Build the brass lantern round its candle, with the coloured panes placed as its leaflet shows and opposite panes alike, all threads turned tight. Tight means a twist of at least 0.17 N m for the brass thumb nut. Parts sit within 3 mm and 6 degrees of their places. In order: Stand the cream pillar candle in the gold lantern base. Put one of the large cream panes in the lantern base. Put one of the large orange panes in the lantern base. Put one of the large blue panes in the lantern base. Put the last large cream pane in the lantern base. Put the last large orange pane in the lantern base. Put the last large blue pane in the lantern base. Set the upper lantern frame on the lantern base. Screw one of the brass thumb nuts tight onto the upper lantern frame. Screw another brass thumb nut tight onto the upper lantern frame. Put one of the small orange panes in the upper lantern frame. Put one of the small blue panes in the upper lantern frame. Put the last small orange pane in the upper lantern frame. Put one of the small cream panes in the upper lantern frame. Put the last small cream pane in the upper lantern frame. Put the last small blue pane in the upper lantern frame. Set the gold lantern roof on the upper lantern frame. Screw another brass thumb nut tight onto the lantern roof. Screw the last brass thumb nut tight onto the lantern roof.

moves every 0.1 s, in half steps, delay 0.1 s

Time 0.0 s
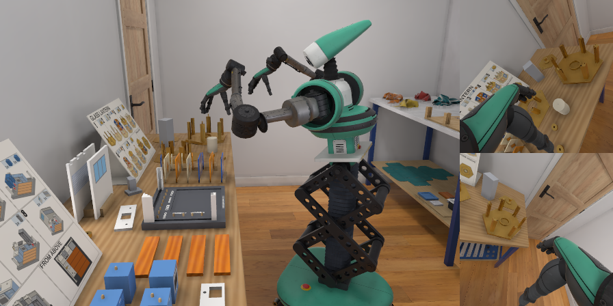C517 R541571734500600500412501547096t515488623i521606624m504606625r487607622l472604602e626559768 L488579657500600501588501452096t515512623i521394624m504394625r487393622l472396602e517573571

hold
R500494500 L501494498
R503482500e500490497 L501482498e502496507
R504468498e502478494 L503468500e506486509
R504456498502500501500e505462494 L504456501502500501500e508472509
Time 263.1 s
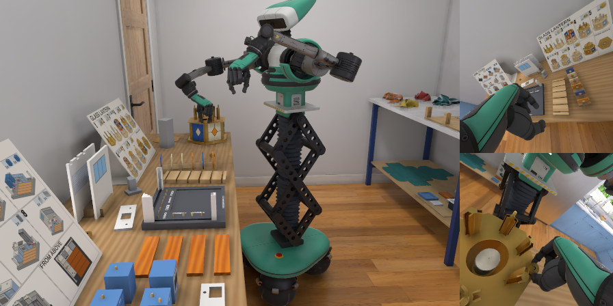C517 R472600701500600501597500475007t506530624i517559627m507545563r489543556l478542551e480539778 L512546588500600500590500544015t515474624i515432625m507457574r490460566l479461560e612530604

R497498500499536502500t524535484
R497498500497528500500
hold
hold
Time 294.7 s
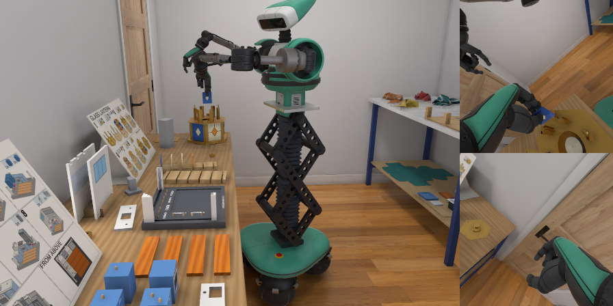C517 R444547803500600500401500484019t515524624i515571625m506543574r490540566l478539559e536528849 L471571741500600505494505400000t515461624i523447625m505448625r490462558l478459551e517524648

hold
hold
L500502497502500501500
L501504496
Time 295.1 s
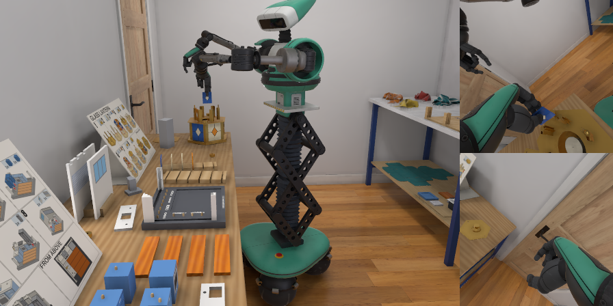C517 R444547803500600500401500484019t515524624i515571625m506543574r490540566l478539559e536528849 L471571741500600505494505400000t515461624i523447625m505448625r490462558l478459551e517524648

L502504491502500501500
L502504491503500502500
L500506493
L500508497
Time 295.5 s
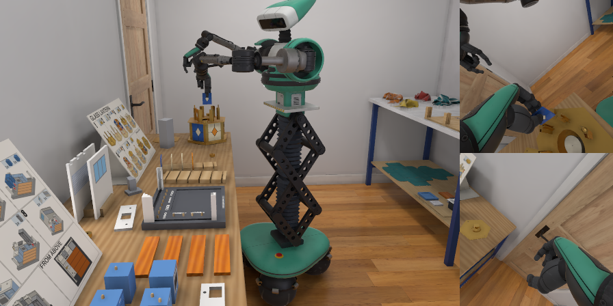C517 R444547803500600500401500484019t515524624i515571625m506543574r490540566l478539559e536528849 L471572739499600507494507400000t515461624i523447625m505448625r490462558l478459551e518525645

L500510500
L500510500
L500510500
L501510498
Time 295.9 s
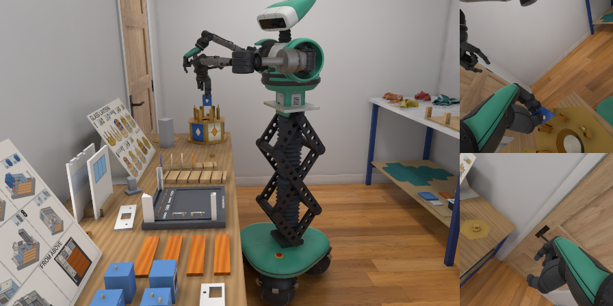C517 R444547803500600500401500484019t515524624i515571625m506543574r490540566l478539559e536528849 L471574739499600507494507400000t515461624i523447625m505448625r490462558l478459551e518526645

L501510498
L501510498
L500508500
hold
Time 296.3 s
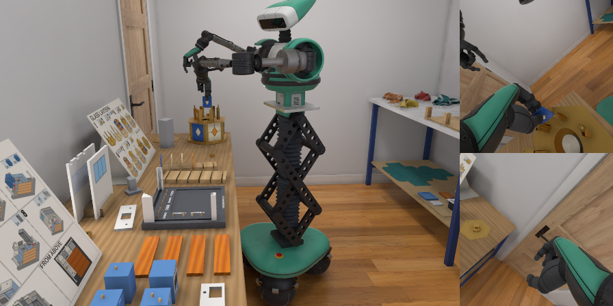C517 R444547803500600500401500484019t515524624i515571625m506543574r490540566l478539559e536528849 L471576739499600507494507400000t515461624i523447625m505448625r490462558l478459551e518528645

hold
hold
L500516500
L500532500e500510500
L503544500e500516500
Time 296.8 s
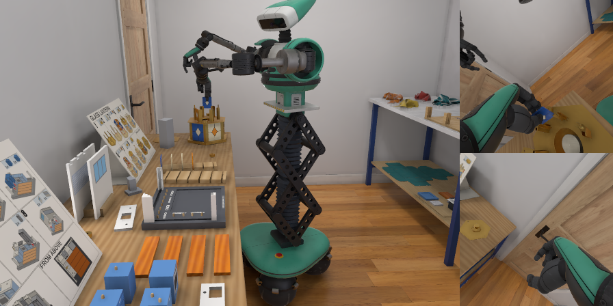C517 R444547803500600500401500484019t515524624i515571625m506543574r490540566l478539559e536528849 L471578739499600507494507400000t515461624i523447625m505448625r490462558l478459551e518528645

L502544501e500520500
L500538500e500518503
L501528498e502516501
L503512500e500506500
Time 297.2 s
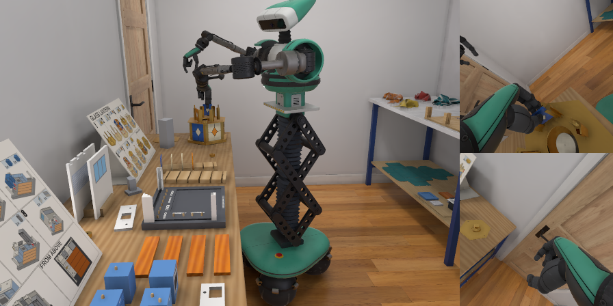C517 R444547803501600500401500484019t515524624i515571625m506543574r490540566l478539559e536529849 L471587739499600507494507400000t515461624i523447625m505448625r490462558l478459551e518532645

Le500504500
L500500500
hold
Lt502487495i499508497m500507496
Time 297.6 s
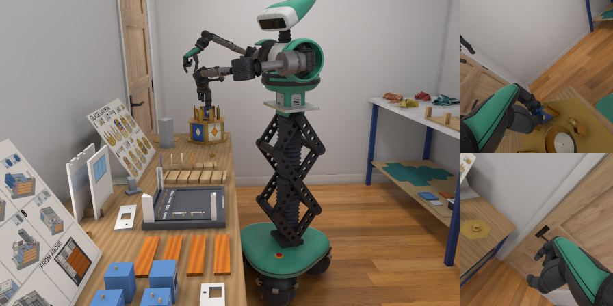C517 R444546803500600500401500484019t515524624i515571625m506543574r490540566l478539559e536528849 L471589739499600507494507400000t515461624i523447625m505448625r490462558l478459551e518533645

Lt500495499i500503499m500502499
Lt500501500i500499500m500499500
Lt500501500i499499500m500499500
Lt500502500i499498500m500498500
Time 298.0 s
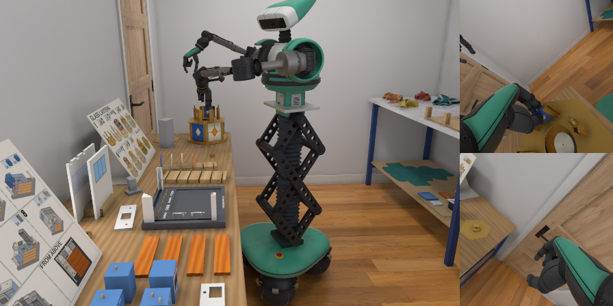C517 R444547803500600500401500484019t515524624i515571625m506543574r490540566l478539559e536528849 L471589739499600507494507400001t515462624i523446626m506447626r490462558l478459551e518533646

Lt500502500i500498500m500498500
Lt500506500i500493500m500493500r500500501l500500501
Lm500493500r500500502
Li501494500m500494500r500499505l500501505
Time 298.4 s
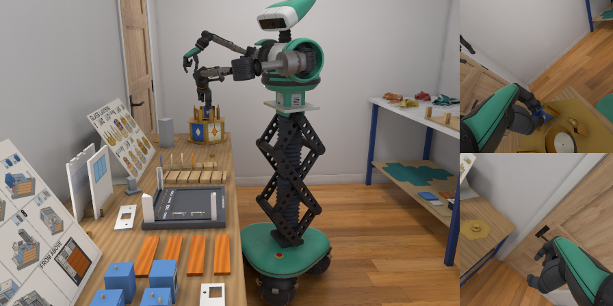C517 R444547803500600500401500484019t515524624i515571625m506543574r490540566l478539559e536528849 L471589739499600507494507400007t515465624i523443626m506443626r490462558l478459551e518533646

Lr500499504l500501504
hold
Lr500499503l500500502
Lm501500500r500499503
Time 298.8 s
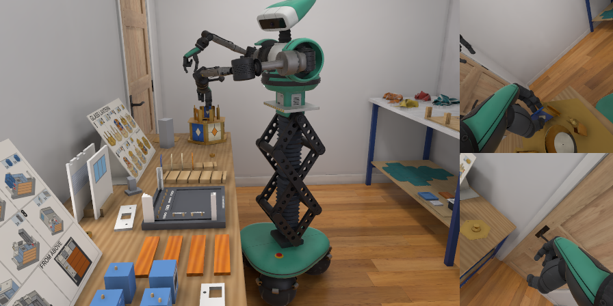C517 R444547803500600500401500484019t515524624i515571625m506543574r490540566l478539559e536528849 L471589739499600507494507400017t515469624i524437626m506437626r490461563l478460556e518533646

hold
Ll500500502
L500496500
L500482500l501501502
L500464500
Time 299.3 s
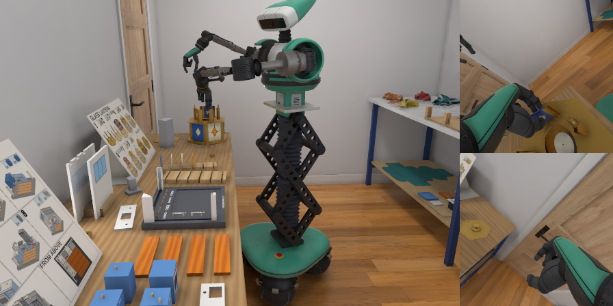C517 R444547803500600500401500484019t515524624i515571625m506543574r490540566l478539559e536528849 L471589739499600507494507400017t515469624i524437626m507437626r490460566l478460558e518533646

L500452500e500474497
L500442497e501468496
L498426489500496500500e504462488
L495414474500490500500e511454478
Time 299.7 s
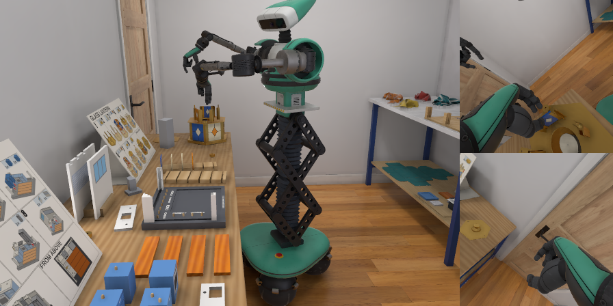C517 R444547803500600500401500484019t515524624i515571625m506543574r490540566l478539559e536528849 L471579739498600507494507400017t515469624i524437626m507437626r490460566l479461559e518528645

L489436437498476499500e525462449
Re502498501 L486466402498462499500e543468422
L491498381500456497500e556484412
L494492378498454499500
